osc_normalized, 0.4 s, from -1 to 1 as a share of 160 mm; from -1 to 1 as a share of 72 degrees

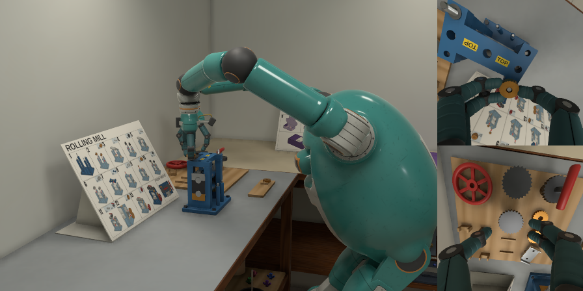R 555 -412 918, -1 0 -100, -100 8 1, 62, tips 0 -40 145, 12 39 146, -12 39 146. L 517 0 972, 0 0 -100, -17 98 0, 18, tips 0 18 128, 12 -19 130, -12 -15 129. Base. Camera 313 1592 1369, 7 -97 -22, -100 -7 -1

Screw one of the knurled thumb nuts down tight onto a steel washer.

[0.000, 0.000, 0.000, 0.000, 0.000, 0.000, 0.01, 0.000, 0.000, 0.000, 0.000, 0.000, 0.000, 0.000, 0.000, 0.000, -0.002, -0.007, 0.005, 0.000, 0.001, -0.593, 0.95, 0.000, 0.004, 0.013, 0.000, 0.001, 0.005, 0.000, 0.004, 0.005, 0.000, 0.000, 0.000]
